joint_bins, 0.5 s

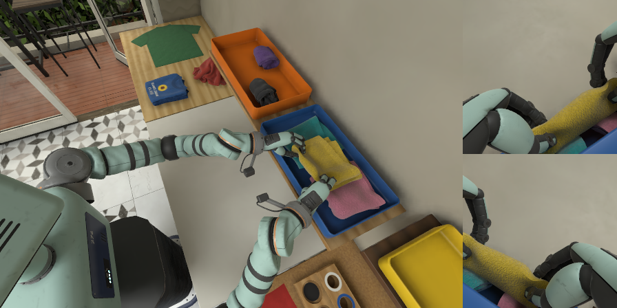R joints 61 16 -11 95 29 -69 54, 674 -58 1168, 65 37 -66, 71 0 70, 6, tips 15 34 103, 18 52 105, 4 53 105. L joints 65 23 -22 94 28 -67 67, 674 43 1168, 66 -37 -66, -71 -1 -71, 5, tips 15 -32 104, 18 -51 105, 3 -50 105. Torso joints 245. Base. Camera 368 -170 1696, 21 46 -86, 92 -39 1

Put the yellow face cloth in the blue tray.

144 124 139 119 161 79 141 51 126 108 135 129 141 133 128 133 130 142 125 137 119 170 86 135 43 126 145 134 129 115 133 128 121 131 128 128 128 128
